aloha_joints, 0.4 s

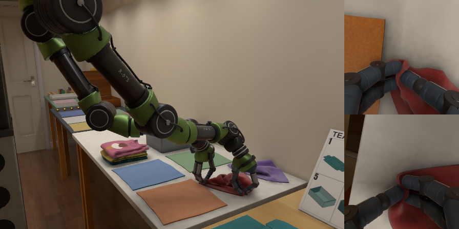R joints -10 32 46 -41 -68 -91, 677 -179 16, 6 3 -100, -43 90 0, 0, tips 0 -5 139, 12 9 143, -12 10 144. L joints -28 22 62 -25 -51 -140, 606 -20 17, 0 0 -100, 100 4 0, 0, tips 0 7 141, 12 -8 144, -12 -8 144. Torso joints 703. Base. Camera -56 -921 538, 48 85 -21, 87 -50 -3
[-0.492, 0.390, 1.082, -0.431, -0.891, -2.438, 0.00, 0.000, 0.007, 0.141, 0.012, -0.008, 0.144, -0.012, -0.008, 0.144, -0.181, 0.563, 0.799, -0.718, -1.187, -1.589, 0.00, 0.000, -0.005, 0.139, 0.012, 0.009, 0.143, -0.012, 0.010, 0.144, 0.703, 0.000, 0.000, 0.000]

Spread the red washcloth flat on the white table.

[-0.492, 0.391, 1.077, -0.431, -0.888, -2.438, 0.00, 0.000, -0.016, 0.128, 0.012, 0.011, 0.134, -0.012, 0.010, 0.134, -0.191, 0.557, 0.804, -0.718, -1.194, -1.582, 0.00, 0.000, 0.011, 0.131, 0.012, -0.007, 0.136, -0.012, -0.008, 0.136, 0.703, 0.000, 0.000, 0.000]
